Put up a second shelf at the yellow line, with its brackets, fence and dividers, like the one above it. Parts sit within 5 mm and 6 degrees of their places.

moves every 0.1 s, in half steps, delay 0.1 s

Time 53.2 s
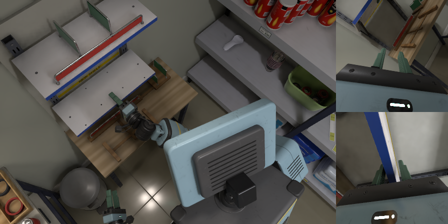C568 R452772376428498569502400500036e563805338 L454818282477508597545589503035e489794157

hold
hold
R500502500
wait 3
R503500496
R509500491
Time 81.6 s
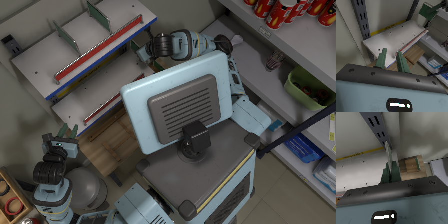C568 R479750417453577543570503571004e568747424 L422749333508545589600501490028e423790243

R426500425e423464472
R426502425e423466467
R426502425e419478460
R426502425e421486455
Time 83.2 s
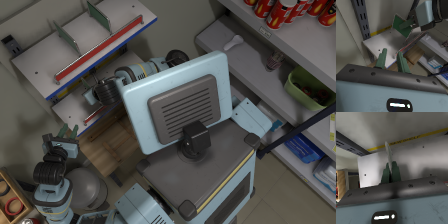C568 R435755373452577543570503572004e520736395 L422749333508545589600501490028e423790243

hold
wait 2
R500500500
R496504502502498499500
R495508503501498497500
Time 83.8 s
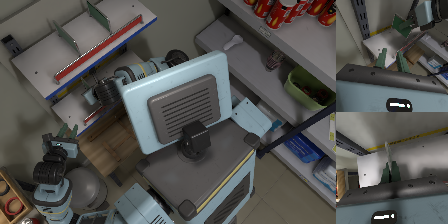C568 R435755373452577543570503572004e520736395 L422749333508545589600501490028e423790243

R495510503501500497500
R496510502501500497500
R498510501
R500508500
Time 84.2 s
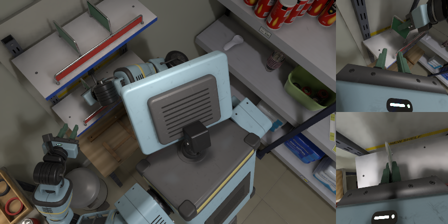C568 R434757374454578543569501572004e519737394 L422749333508545589600501490028e423790243

R500506500
R500508500
R500510500
R500510500
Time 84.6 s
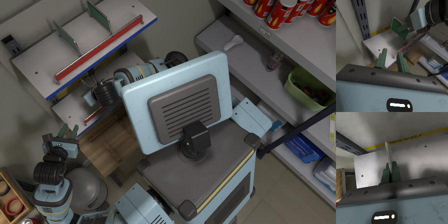C568 R434759374454578543569501572004e519738394 L422749333508545589600501490028e423790243

R500510500
R500510500
R500510500
R500508500
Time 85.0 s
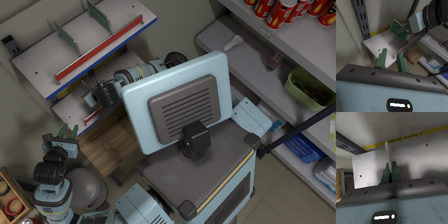C568 R433762374454578543569501572004e519739394 L422749333508545589600501490028e423790243

hold
hold
R500504500
R500506500500500500540
hold
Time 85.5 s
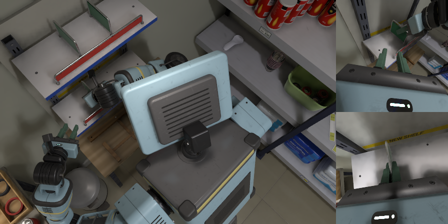C568 R433762374453577543569502572004e519740395 L422749333508545589600501490028e423790243

hold
hold
hold
hold
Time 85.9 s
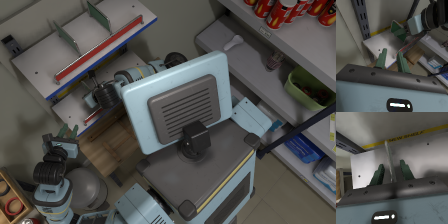C568 R433763374453577543569501572044e519740395 L422749333508545589600501490028e423790243

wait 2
R504496498
R504488495
R509472491
R515458486
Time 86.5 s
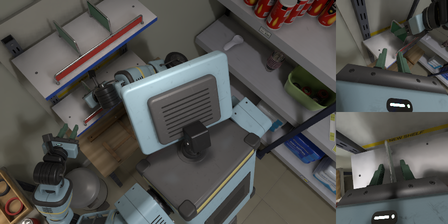C568 R434762373454577543569501572044e519740395 L422749333508545589600501490028e423790243

R520448483e503468496
R527446486504500503500e513452504
R540450500505500506500e528448519
R551462517509500509500e546454537
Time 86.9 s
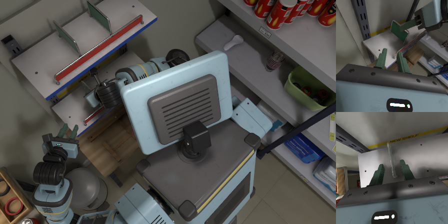C568 R438751370453576544569501572044e521732395 L422749333508545589600501490028e423789242

R562476538509500509500e559464549
R570488554505500506500e570480559
R571498565
R572502571
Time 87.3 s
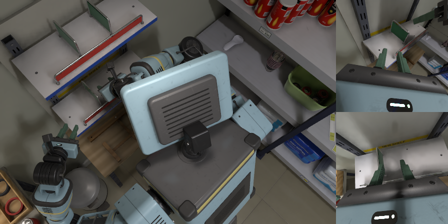C568 R452746377448571548569501572044e533725405 L422749333508545589600501490028e423790243

R571504574
R571504574
R571504574e592516543
R573504573e597512536
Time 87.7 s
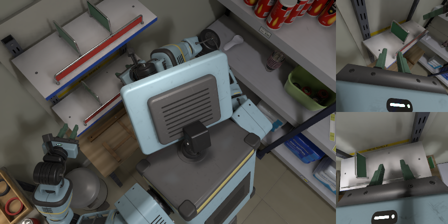C568 R468746393448570548569502573044e552729417 L422749333508545589600501490028e423790243

R573502573e598514529
R572504575e599522523
R572504575e600522516
R571504574e601522509
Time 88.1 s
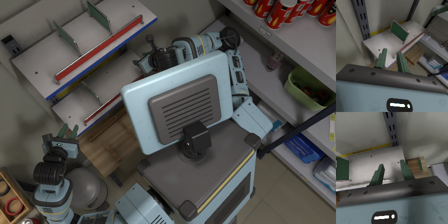C568 R485747409448571548569501573044e574733423 L422749333508545589600501490028e423790242

R569510573
R562518574499500498500
R549534574497500495500
R536548576495502496500
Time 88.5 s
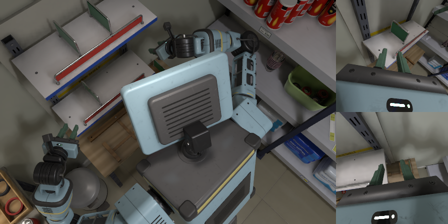C568 R500749425448571548569501573044e596738424 L422749333508545589600501490028e423790242

R527560576495502494500
R522566574495500494500
R517572565495500494500
R514578554495502496500
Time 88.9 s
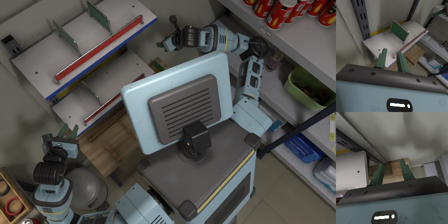C568 R507761442452575545569501572044e607745422 L422749333508545589600501490028e423790242

R508588534
R503596519499500498500
R499600512
R497602508e505524497
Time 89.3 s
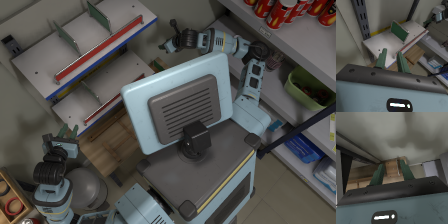C568 R508778450453577543569502572044e610751421 L422749333508545589600501490028e423790242

R498602505
R498600505
R498602505
R498598505
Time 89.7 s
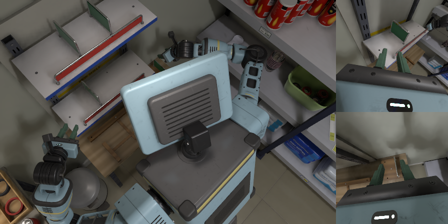C568 R508804452454577543569502572044e610757420 L422749333508545589600501490028e423790243

R497584504
R497566504
R499540503
R500518500
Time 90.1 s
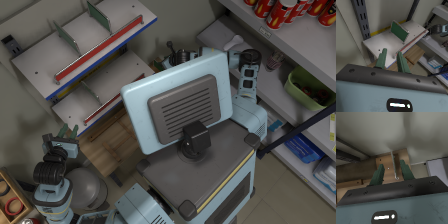C568 R507822453453577543569502572044e608764419 L422749333508545589600501490028e423790243

R500506500
hold
hold
hold
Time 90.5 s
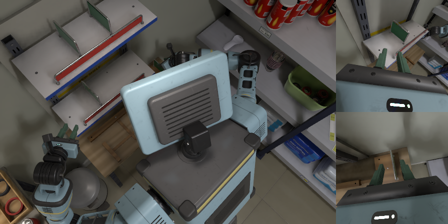C568 R507825453453577543570502572044e608765419 L422749333508545589600501490028e423790243

hold
R496506502502500499500
R496516505e490500503
R492532506
R490542507
R495546503
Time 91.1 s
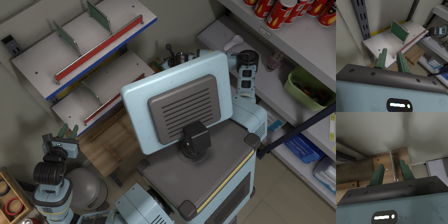C568 R506827454454577544570501572044e606766420 L422749333508545589600501490028e423790243

R498540501
R500538500
R500534500
R500522500
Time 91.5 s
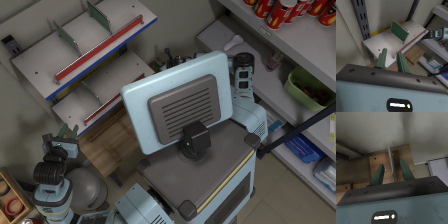C568 R505838455454577543570501572044e603771419 L422749333508545589600501490028e423790243

R500510500
R500504500
hold
hold
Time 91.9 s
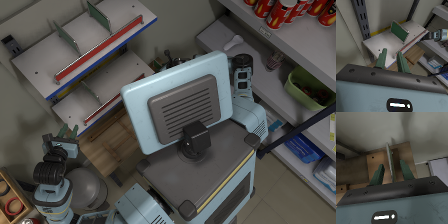C568 R505841455454577543570501572044e603772419 L422749333508545589600501490028e423790243

R500500500501500497460
R500500500501500497460
R500500500500500500460
hold
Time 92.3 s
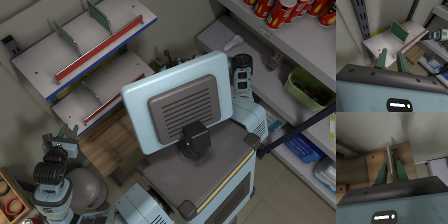C568 R505841455455578544570500572019e602772419 L422749333508545589600501490028e423790243

hold
hold
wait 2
R500496500
R500490500
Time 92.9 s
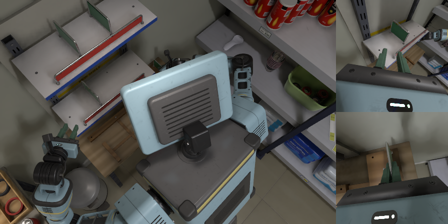C568 R505841455454578544570501572004e602772419 L422749333508545589600501490028e423790243

R500478500
R502466499
R503446496
R504426494e516464505
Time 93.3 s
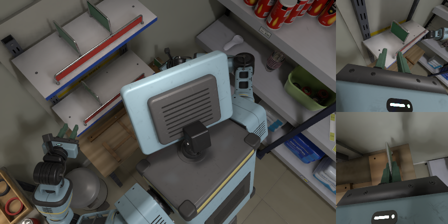C568 R505835455454578544570501572004e604770419 L422749333508545589600501490028e423790243

R504410491e519458506
R503402489e520460503
R499400485498500501500e513464503
R495396485
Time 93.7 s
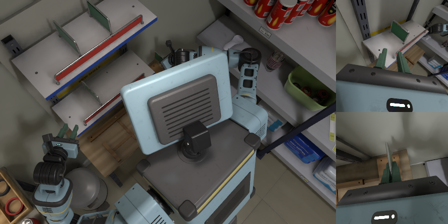C568 R506818453454578544570500572004e608762420 L422749333508545589600501490028e423790243

R493400481
R491398482
R491398482
R492400479
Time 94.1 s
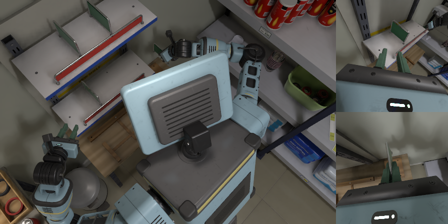C568 R505792448454577544570501572004e608755421 L422749333508545589600501490028e423789242

R492400479501500502500e488464506
R490398480
R490398480
R489402479498500501500
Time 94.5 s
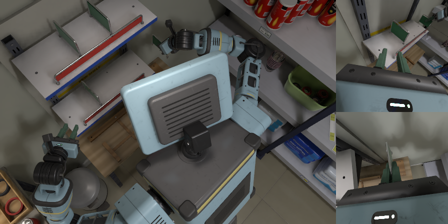C568 R503770444454577544569501572004e605748422 L422749333508545589600501490028e423790243

R481414472
R469432462
R451456448e436472506
R437478438e428472503
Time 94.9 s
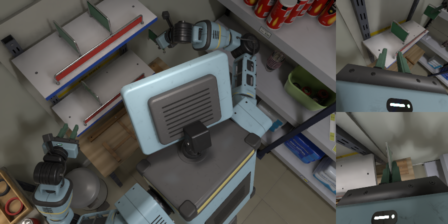C568 R499754438453577543569501572004e596742424 L422749333508545589600501490028e423789243

R429490431
R427494427
R426496425
R427500427
